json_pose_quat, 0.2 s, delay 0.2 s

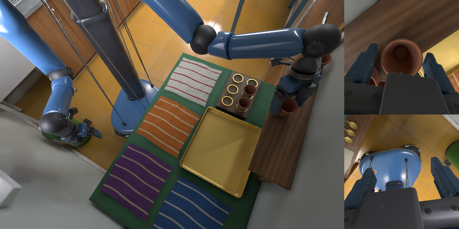R 428 -170 81, 0 0 -100, 0 -100 0, 94. L 596 617 269, 35 1 -94, 2 -100 0, 79. Base. Camera 727 216 796, -38 3 -92, 27 96 -8
{"right": {"position": [0.428, -0.170, 0.081], "rotation": [0.000, 1.000, 0.000, 0.000], "gripper": 0.094}, "left": {"position": [0.596, 0.617, 0.269], "rotation": [0.002, -0.984, -0.008, -0.176], "gripper": 0.079}, "base": [0.000, 0.000, 0.000]}

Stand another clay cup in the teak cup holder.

{"left": {"position": [0.597, 0.617, 0.269], "gripper": 0.069}}
